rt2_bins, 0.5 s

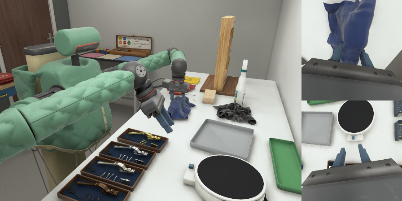R 650 -198 186, 55 15 -82, 27 -96 0, 40. L 504 286 57, 0 0 -100, -100 -7 0, 49. Base. Camera 894 -823 558, -41 82 -39, 89 45 0

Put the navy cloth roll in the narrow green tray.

0 128 128 128 128 128 128 163 151 96 164 128 128 128 160 128 128 128
